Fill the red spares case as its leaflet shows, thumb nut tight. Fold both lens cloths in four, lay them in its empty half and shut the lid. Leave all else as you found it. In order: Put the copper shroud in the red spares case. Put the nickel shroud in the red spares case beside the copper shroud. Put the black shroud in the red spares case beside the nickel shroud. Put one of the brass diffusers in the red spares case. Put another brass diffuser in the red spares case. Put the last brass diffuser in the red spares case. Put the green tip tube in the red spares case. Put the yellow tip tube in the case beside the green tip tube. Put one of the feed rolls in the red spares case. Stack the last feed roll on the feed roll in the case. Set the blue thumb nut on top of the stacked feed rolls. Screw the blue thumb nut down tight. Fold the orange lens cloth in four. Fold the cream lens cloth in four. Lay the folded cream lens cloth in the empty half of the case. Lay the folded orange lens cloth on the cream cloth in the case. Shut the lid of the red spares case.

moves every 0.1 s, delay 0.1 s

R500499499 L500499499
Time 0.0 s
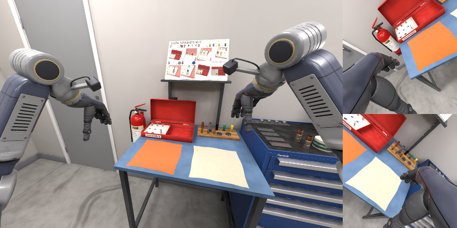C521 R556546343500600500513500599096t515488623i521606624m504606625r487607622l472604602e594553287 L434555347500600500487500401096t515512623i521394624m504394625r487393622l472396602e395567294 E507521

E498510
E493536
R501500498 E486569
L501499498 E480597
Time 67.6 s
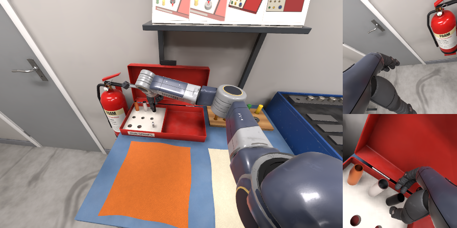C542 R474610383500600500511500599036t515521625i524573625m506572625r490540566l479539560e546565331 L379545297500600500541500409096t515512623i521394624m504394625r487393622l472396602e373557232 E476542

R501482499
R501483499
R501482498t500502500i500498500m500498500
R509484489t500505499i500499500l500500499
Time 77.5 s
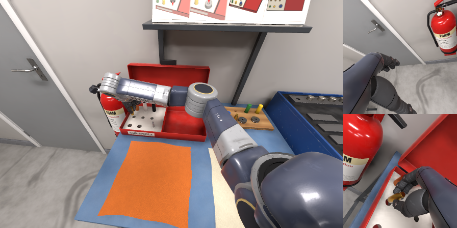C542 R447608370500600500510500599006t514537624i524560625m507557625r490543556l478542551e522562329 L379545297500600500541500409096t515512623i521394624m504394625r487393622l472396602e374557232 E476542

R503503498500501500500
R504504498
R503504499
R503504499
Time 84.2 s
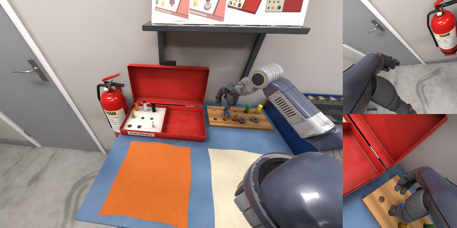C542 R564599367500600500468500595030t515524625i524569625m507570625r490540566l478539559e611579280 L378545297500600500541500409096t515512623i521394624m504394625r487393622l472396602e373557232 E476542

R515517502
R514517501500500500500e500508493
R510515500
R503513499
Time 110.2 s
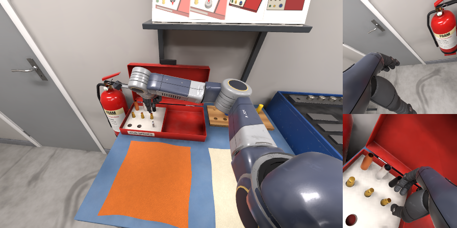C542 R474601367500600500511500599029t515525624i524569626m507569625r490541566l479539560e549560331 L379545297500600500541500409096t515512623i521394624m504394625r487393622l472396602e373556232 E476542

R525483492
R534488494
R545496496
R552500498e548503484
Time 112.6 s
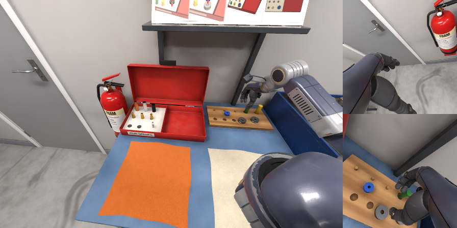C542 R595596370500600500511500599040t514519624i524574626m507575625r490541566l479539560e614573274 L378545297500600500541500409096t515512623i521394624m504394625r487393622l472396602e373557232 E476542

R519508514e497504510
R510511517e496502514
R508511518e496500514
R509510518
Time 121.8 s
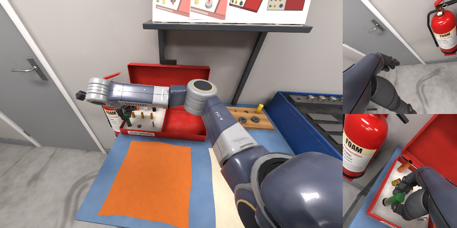C542 R446604354500600500511500599012t515531624i524558626m506557625r490543556l478542551e521559328 L379545297500600500541500409096t515512623i521394624m504394625r487393622l472396602e374556232 E476542

hold
R502500500
Ri498489496
hold
hold
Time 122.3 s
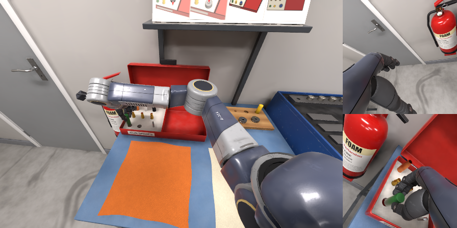C542 R446604354500600500511500599012t515531624i524558626m506557625r490543556l478542551e522559329 L379545297500600500541500409096t515512623i521394624m504394625r487393622l472396602e374556232 E476542

R502500500
R502501501
R502503502
R501504501
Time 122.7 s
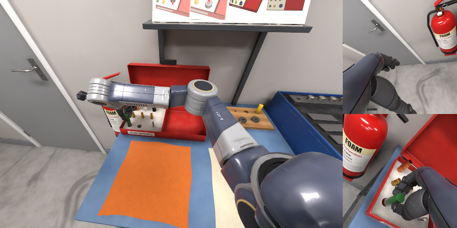C542 R446605354500600500511500599012t515531624i524558626m506557625r490543556l478542551e522560329 L379545297500600500541500409096t515512623i521394624m504394625r487393622l472396602e373556232 E476542

R501504500
R501504499
R502504499e499499500
R502504500
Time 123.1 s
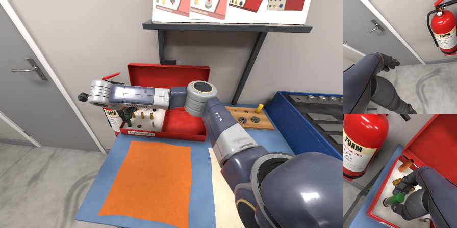C542 R446607355500600500511500599012t515531624i524558626m506557625r490543556l478542551e522561329 L379545297500600500541500409096t515512623i521394624m504394625r487393622l472396602e374556232 E476542

R501504500
R501505499
R501505499
R502505499
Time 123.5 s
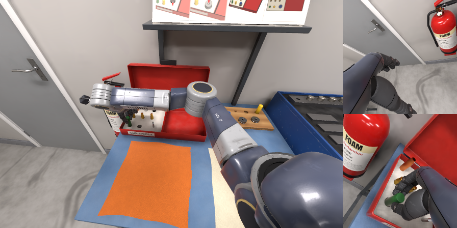C542 R446610355500600500511500599012t515531624i524558626m506557625r490543556l478542551e522562329 L379545297500600500541500409096t515512623i521394624m504394625r487393622l472396602e373557232 E476542

R502504500
R501504500
R501503500
R501501499
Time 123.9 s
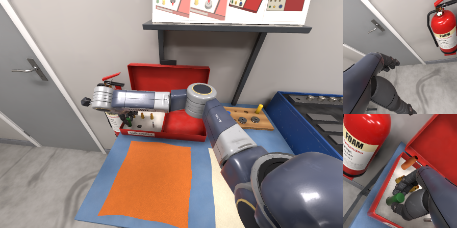C542 R446612355500600500511500599012t515531624i524558626m506557625r490543556l478542551e522563329 L379545297500600500541500409096t515512623i521394624m504394625r487393622l472396602e373557232 E476542

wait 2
Rt503513496i498490496m500496498
Rt501505499i499496499m500498500
Rt500499500i500501500m500501500
Rt500498500i500502500m500502500
Rt500497500i500503500m500503500
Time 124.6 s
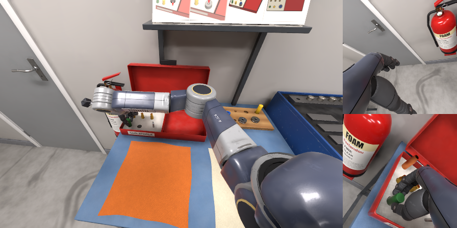C542 R446612355500600500511500599014t514529625i524558626m506558626r490543556l478542551e522563329 L379545297500600500541500409096t515512623i521394624m504394625r487393622l472396602e373557232 E476542

Rt500496500i500504500m500504500
Rt500491500i500512500m500512500r500500503l500499503
Rt501495500r500499504
Rr500497504l501498506
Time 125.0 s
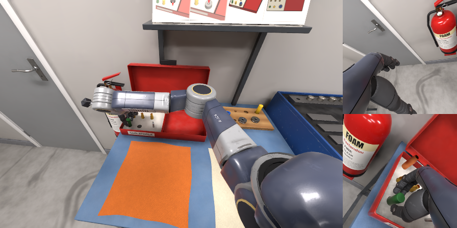C542 R446612355500600500511500599025t514524625i524564626m506564626r490542557l478541551e522563329 L379545297500600500541500409096t515512623i521394624m504394625r487393622l472396602e373557232 E476542

Rr500498505l501499503
Rt500501500r500500504l500500502
Rr500500504l500500502
Rr500500502
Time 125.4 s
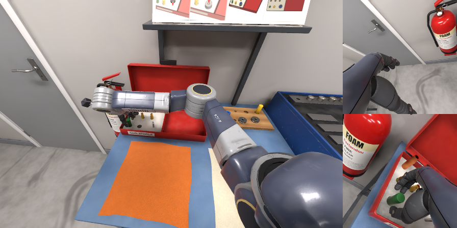C542 R446612355500600500511500599035t515522625i524572626m506571626r490540563l478540556e522563329 L379545297500600500541500409096t515512623i521394624m504394625r487393622l472396602e373557232 E476542

Rr500500502
Rl500500502
Ri500499500
hold
Rl501500501
R502494500
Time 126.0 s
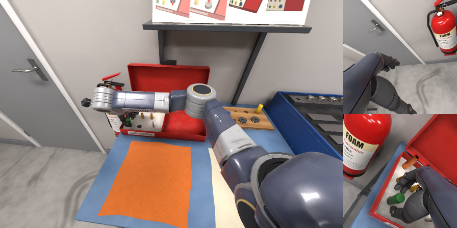C542 R446612355500600500511500599034t515522625i524571626m506571626r490540566l478539559e522563329 L379545297500600500541500409096t515512623i521394624m504394625r487393622l472396602e373557232 E476542

R502486500
R501482499
R501482499
R501482499
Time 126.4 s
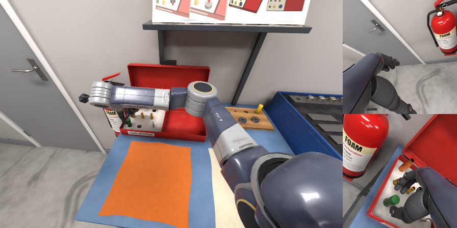C542 R446606355500600500511500599034t515522625i524571626m506571626r490540566l479539560e522560329 L379545297500600500541500409096t515512623i521394624m504394625r487393622l472396602e373557232 E476542

R502481500t500499500i500502500m500501500e498487499
R509483499t500497500i500503500m500503500
R519485499
R524486499
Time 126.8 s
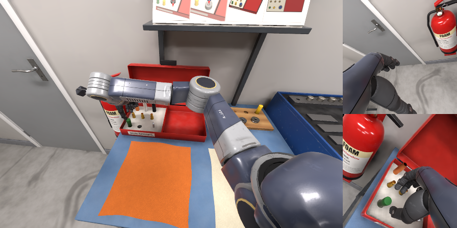C542 R448600355500600500511500599037t515521625i524573626m506573626r490540566l479539560e523557329 L379545297500600500541500409096t515512623i521394624m504394625r487393622l472396602e374557232 E476542

R525485500
R533489501
R542496502e541500504
R548500504e545502502
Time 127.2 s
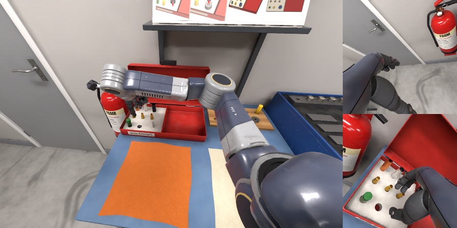C542 R461595355500600500511500599039t515520625i524574626m506574626r490540566l479539560e534555331 L379545297500600500541500409096t515512623i521394624m504394625r487393622l472396602e374557232 E476542

R550500504e546501498
R549500504e547502495
R548499504
R548499504
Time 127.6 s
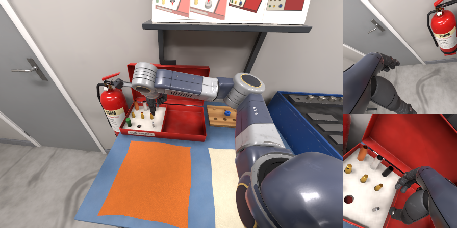C542 R482595357500600500511500599039t515520625i524574626m506574626r490540566l479539560e554555330 L379545297500600500541500409096t515512623i521394624m504394625r487393622l472396602e373557232 E476542

R549500504e544506486
R549500504e544502482
R549499504
R549499504
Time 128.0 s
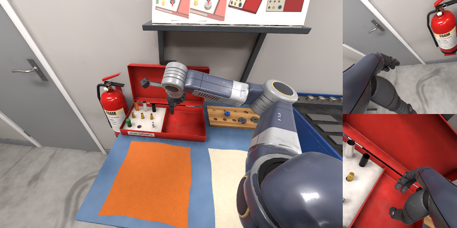C542 R505595360500600500511500599039t515520625i524574626m506574626r490540566l479539560e579558321 L379545297500600500541500409096t515512623i521394624m504394625r487393622l472396602e373557232 E476542

R548500504
R548500504e537507471
R548500503e533504469
R548499503
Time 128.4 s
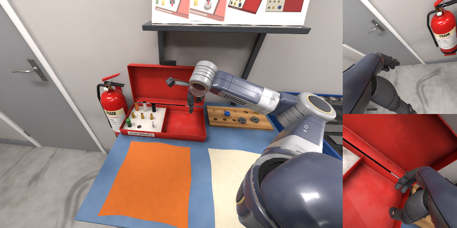C542 R526595362500600500511500599039t515520625i524574626m506574626r490540566l479539560e596562308 L378545297500600500541500409096t515512623i521394624m504394625r487393622l472396602e373557232 E476542

R548499504
R549499504
R549500504e521508467
R549500504e518505467
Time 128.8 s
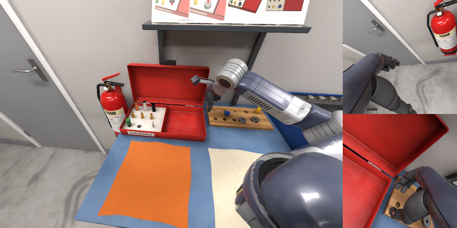C542 R545595363500600500511500599039t515520625i524574626m506574626r490540566l479539560e604566297 L378545297500600500541500409096t515512623i521394624m504394625r487393622l472396602e373557232 E476542

R550501504
R549501503
R550501503
R550500504e507506478
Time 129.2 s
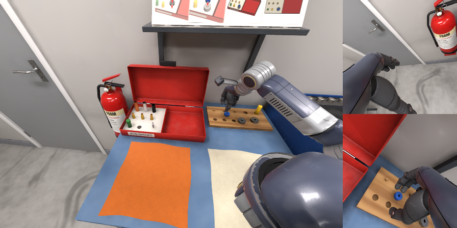C542 R566597366500600500511500599039t515520625i524574626m506574626r490540566l479539560e611571284 L378546297500600500541500409096t515512623i521394624m504394625r487393622l472396602e373558232 E476542

R549500504e506504480
R549499504e504503485
R549500504e503503487
R549500504e502503490
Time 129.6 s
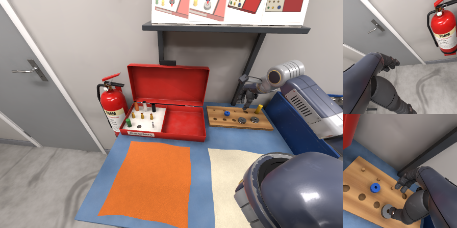C542 R591596368500600500511500599039t515520625i524574626m506574626r490540566l479539560e614572273 L378545297500600500541500409096t515512623i521394624m504394625r487393622l472396602e373557232 E476542

R550500504e501502494
R550500503e501500496
R548500504
R535504508
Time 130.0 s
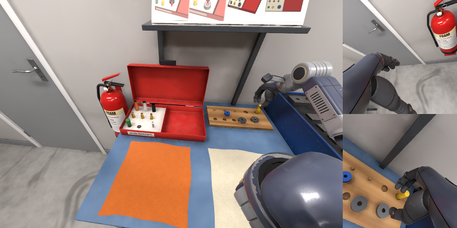C542 R610596370500600500511500599039t515520625i524574626m506574626r490540566l479539560e614572271 L378545297500600500541500409096t515512623i521394624m504394625r487393622l472396602e373557232 E476542

R519508513
R510511516
R508511516
R509511516
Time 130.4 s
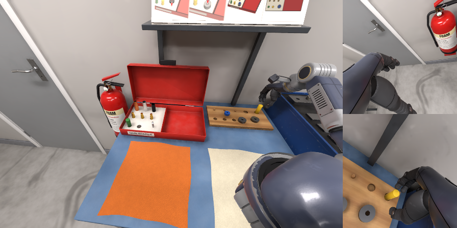C542 R619600376500600500511500599039t515520625i524574626m506574626r490540566l479539560e613573276 L378545297500600500541500409096t515512623i521394624m504394625r487393622l472396602e373557232 E476542

R509510515
R506510510
R502510503
R500507499
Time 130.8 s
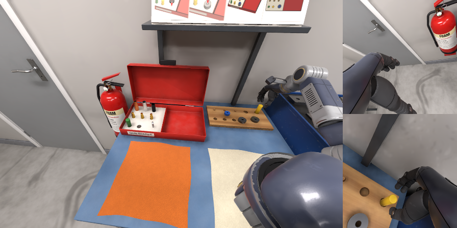C542 R622605382500600500511500599039t515520625i524574626m506574626r490540566l479539560e611575282 L378545297500600500541500409096t515512623i521394624m504394625r487393622l472396602e373557232 E476542

hold
hold
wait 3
R499499498
hold
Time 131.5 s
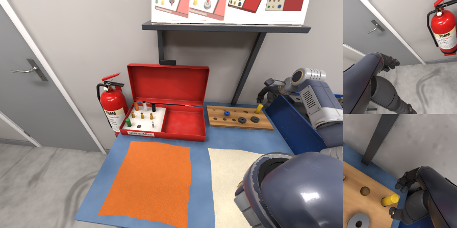C542 R622606382500600500511500599039t515520625i524574626m506574626r490540566l479539560e611576281 L378545297500600500541500409096t515512623i521394624m504394625r487393622l472396602e373557232 E476542

R499499498
hold
hold
R500504499e500500499
R500510499e500502499
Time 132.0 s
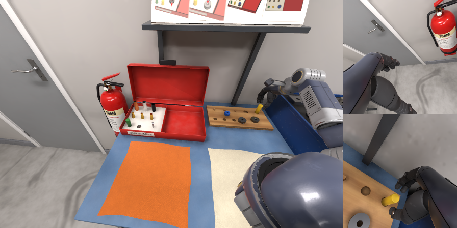C542 R621606382500600500511500599039t515520625i524574626m506574626r490540566l479539560e611576281 L378545297500600500541500409096t515512623i521394624m504394625r487393622l472396602e373557232 E476542

R500512499
R499511499
R499506499
hold
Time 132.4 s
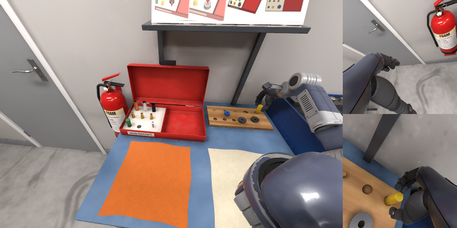C542 R621611382500600500511500599039t515520625i524574626m506574626r490540566l479539560e611578280 L378545297500600500541500409096t515512623i521394624m504394625r487393622l472396602e373557232 E476542

hold
Rt500506500i500493500m500495500
Rm500494500
Rt500506500i500492500m500494500
Rt500505500i500492500m500494500
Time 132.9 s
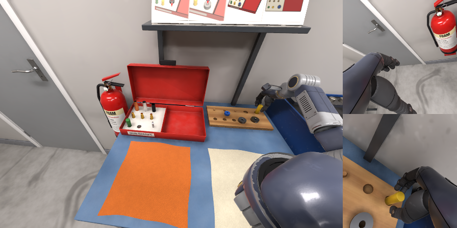C542 R621612382500600500511500599029t515524625i524568626m506570626r490540566l479539560e611578280 L378545297500600500541500409096t515512623i521394624m504394625r487393622l472396602e373557232 E476542

Rt500505500i500492500m500494500
Rt500505500i499492499m500494500
Rt500505500i499492499m500494500
Rt500500499i500498500m500494500
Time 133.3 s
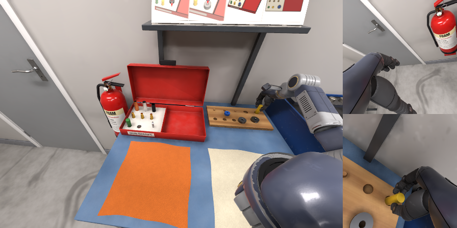C542 R621612382500600500511500599017t515529625i524560626m506563626r490540566l479539560e611578280 L378545297500600500541500409096t515512623i521394624m504394625r487393622l472396602e373557232 E476542

Rt500500499i500499499m500494499
Rm500494499
Rt501508499i499495499m500498499l500500499
Rt501514497i499493498m500498498r500500497l500500497
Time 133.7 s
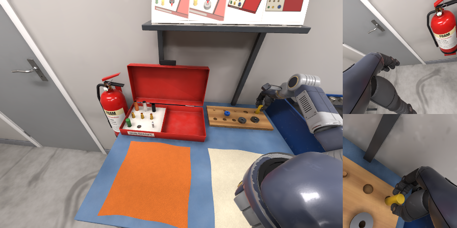C542 R621612382500600500511500599015t515528624i524558625m506557626r490540566l479539560e611578280 L378545297500600500541500409096t515512623i521394624m504394625r487393622l472396602e373557232 E476542

Rt501513497
Rt501512497i499493498m499496498r500500497l501500497
Ri498493498m499495498r500500497l501501498
Rl501501498
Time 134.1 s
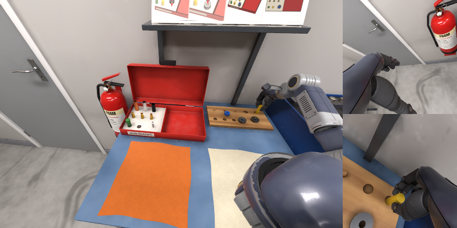C542 R621612382500600500511500599012t514530624i525557626m506559625r490540563l479540557e611578280 L378545297500600500541500409096t515512623i521394624m504394625r487393622l472396602e373557232 E476542

Ri498492497r500500497l500500498
Rt502512497l500500498
Rr500501497l500500498
Rm500495498l500501498
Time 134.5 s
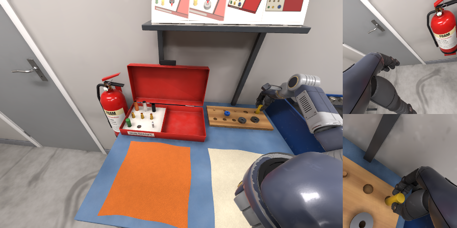C542 R621612382500600500511500599012t514530624i524557626m506558625r490540559l479540554e611578280 L378545297500600500541500409096t515512623i521394624m504394625r487393622l472396602e373557232 E476542

R500493498t503513496i498492497r500501498l500501498
R500488498r500501498
R500485499t503514496i498491497l500501499
R499484499r499501499
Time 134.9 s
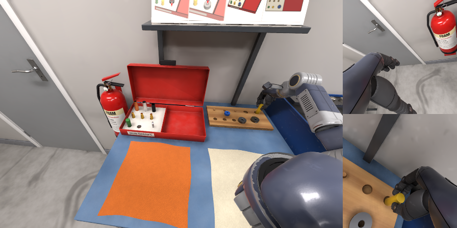C542 R621610381500600500511500599012t515531624i524557626m506558625r490541557l478541552e611577280 L378545297500600500541500409096t515512623i521394624m504394625r487393622l472396602e373557232 E476542

R499482498r499501499
R500479497t502514496
R500478496i497490496
R498478494r500501500e502487499
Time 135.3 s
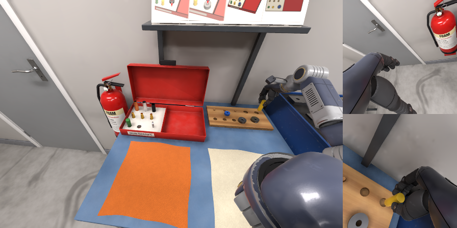C542 R621602381500600500511500599012t515531624i524557626m506558625r490542556l478542551e611574281 L378545297500600500541500409096t515512623i521394624m504394625r487393622l472396602e373557232 E476542

R492485488t503515496m500494498e504491491
R486491482
R483494479
R480495480
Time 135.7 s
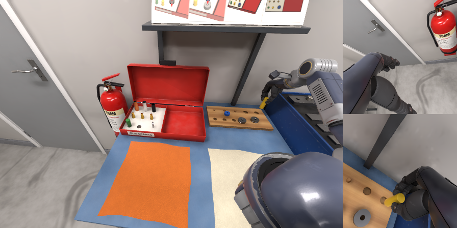C542 R618596377500600500511500599012t514530624i524557626m506558625r490543556l478542551e613571277 L378545297500600500541500409096t515512623i521394624m504394625r487393622l472396602e373557232 E476542

R470497486
R458498492e501498497
R452499495
R452499495
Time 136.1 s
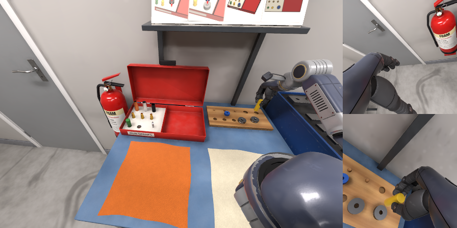C542 R605595371500600500511500599012t515530624i524557626m506558625r490543556l478542551e614572273 L378545297500600500541500409096t515512623i521394624m504394625r487393622l472396602e373557232 E476542

R453499495
R453499495e497494513
R453499495
R453499495
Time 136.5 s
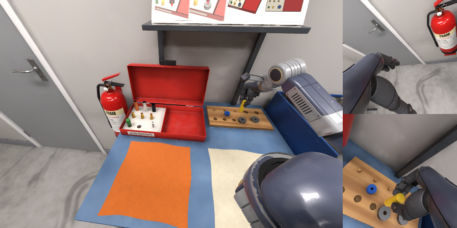C542 R585595369500600500512500599012t515530624i524557626m506558625r490543556l478542551e614571276 L378545297500600500541500409096t515512623i521394624m504394625r487393622l472396602e373557232 E476542

R453499495
R453499495e492491523
R453499495e491489524
R453499495e487492529
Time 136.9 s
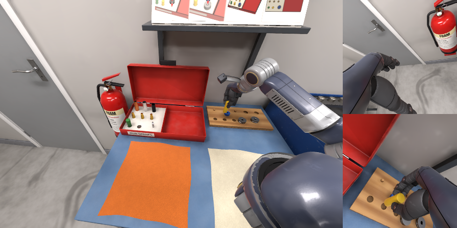C542 R564595367500600500512500599012t515530624i524557626m506558625r490543556l478542551e611569285 L378545297500600500541500409096t515512623i521394624m504394625r487393622l472396602e373557232 E476542

R453499495e484491531
R453499494e482490532
R451499493e479491533
R449500491e472492536
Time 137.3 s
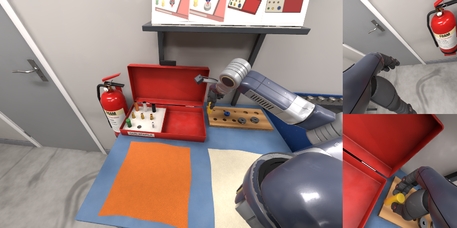C542 R543595365500600500511500599012t515530624i524557626m506558625r490543556l478542551e605564297 L378545297500600500541500409096t515512623i521394624m504394625r487393622l472396602e373557232 E476542

R448498490e469491536
R448499489e465492535
R448499490t502515496i498489496m500496498e462490533
R448500490e458491531
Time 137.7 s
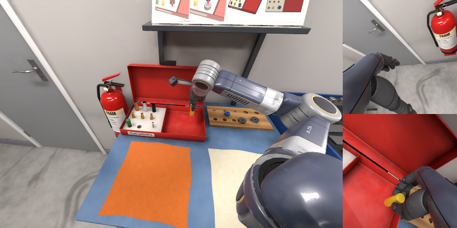C542 R518595361500600500511500599012t515530624i524557626m506558625r490543556l478542551e587560316 L378546297500600500541500409096t515512623i521394624m504394625r487393622l472396602e373557232 E476542

R448500489e453494529
R448499490e452492525
R448499490
R448499490
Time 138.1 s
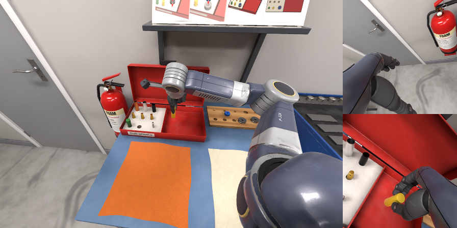C542 R495595357500600500512500599012t514531624i524557626m506558625r490543556l478542551e567556327 L379545297500600500541500409096t515512623i521394624m504394625r487393622l472396602e373557231 E476542

R448499490
R451500490e449495508
R464504494
R477508498
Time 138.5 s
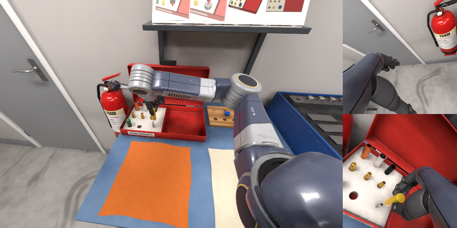C542 R475595353501600500512500599012t514531624i524557626m506558625r490543556l478542551e550555330 L379545297500600500541500409096t515512623i521394624m504394625r487393622l472396602e373557231 E476542

R484510500
R485511500
R485511499
R484511499
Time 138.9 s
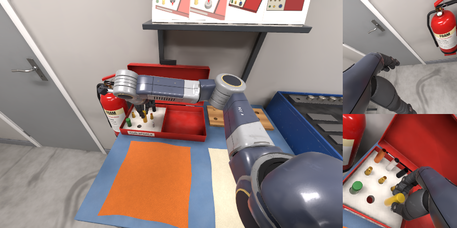C542 R465599353500600500511500599012t514531624i524557626m506558625r490543556l478542551e539557331 L379545297500600500541500409096t515512623i521394624m504394625r487393622l472396602e373556232 E476542

R484511500
R485510500
R492506499e489499499
Re498499500
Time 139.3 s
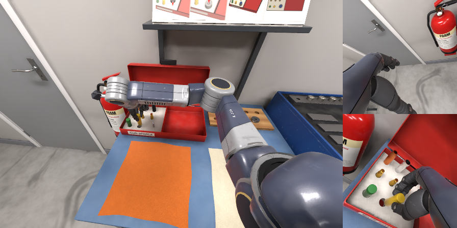C542 R458604353500600500511500599012t514531624i524557626m506558625r490543556l478542551e533559331 L379545297500600500541500409096t515512623i521394624m504394625r487393622l472396602e373556232 E476542

hold
hold
R501499500
hold
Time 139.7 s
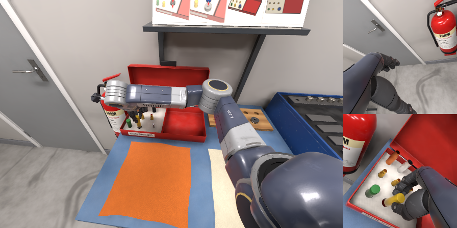C542 R458606353500600500511500599012t514531624i524557626m506558625r490543556l478542551e533560331 L379546297500600500541500409096t515512623i521394624m504394625r487393622l472396602e373558231 E476542

R500500500
R501502500
R501504500
R501504500
